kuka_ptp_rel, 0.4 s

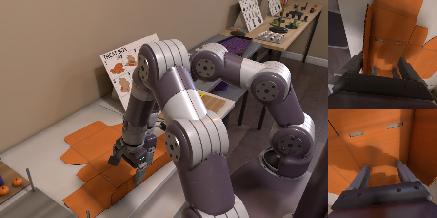R joints -16 34 36 73 24 35 -93, 483 -15 818, 0 24 -97, -100 0 0, 76. L joints -20 33 9 112 -17 15 -53, 450 64 855, 21 0 -98, 98 2 21, 94. Torso joints 655. Base. Camera -73 502 1526, 55 -64 -53, -74 -67 4

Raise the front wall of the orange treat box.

R: GRIP(76.0)
L: PTP_REL {A1 0.34, A2 2.12, A3 -1.89, A4 0.08, A5 13.90, A6 7.28, A7 -14.24}
L: GRIP(14.3)
